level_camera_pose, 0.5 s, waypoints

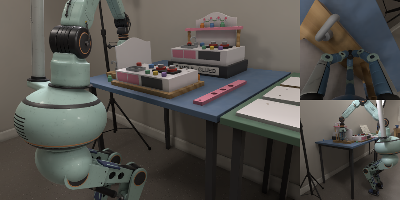R -162 244 1403, 0 100 0, 47 0 88, 10, tips 0 -12 146, 12 7 146, -12 7 147. Base. Camera 1060, -2 32 95, 100 7 0
R459561601500600500547500588010t500500500i500500500m500500500 B500500500

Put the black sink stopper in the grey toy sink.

R455543600500600501556500583000t500512494i483491491m516490490
